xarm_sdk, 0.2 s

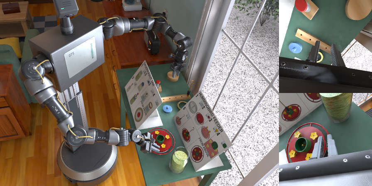R 669 33 92, 59 45 -68, 49 -86 -14, 11. L 457 585 184, -3 1 -100, 36 93 0, 30. Camera 941 -637 1324, -37 57 -73, 80 59 6
right.set_servo_cartesian([669.3, 33.3, 91.7, -168.4, -46.3, 21.5])
right.set_gripper_position(88)
left.set_servo_cartesian([456.8, 584.8, 183.7, -179.9, -2.1, 158.8])
left.set_gripper_position(229)

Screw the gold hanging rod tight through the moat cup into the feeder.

right.set_servo_cartesian([670.3, 31.2, 92.2, -168.3, -46.4, 21.1])
left.set_servo_cartesian([476.2, 596.9, 191.0, -180.0, -0.9, 181.9])
